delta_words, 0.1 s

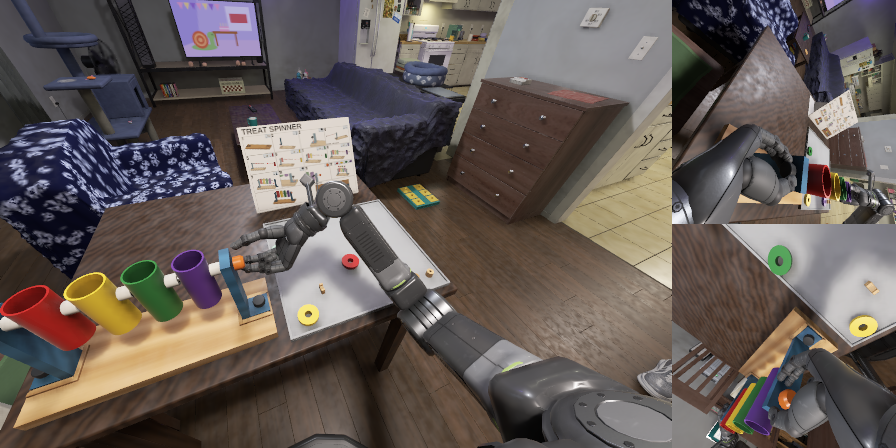R -178 377 322, -92 0 -38, -1 100 4, 38, tips 16 21 124, 24 73 125, 6 74 125, -10 40 66, -21 39 59. L -527 379 161, 93 0 37, 31 -57 -76, 16, tips 16 -32 124, 23 -62 125, 7 -63 125, -10 -43 56, -22 -42 51. Base. Head -21 37. Camera 580, 2 67 75, 100 -4 0

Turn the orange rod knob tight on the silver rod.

R right 6 up 9 near 14 tipaway 1 close 1t499500500i500500500m500500499r500500499l500500500 L right 0 tipaway 0 close 15t503474490i498513495m500510496r500500500l501500501 B500500500
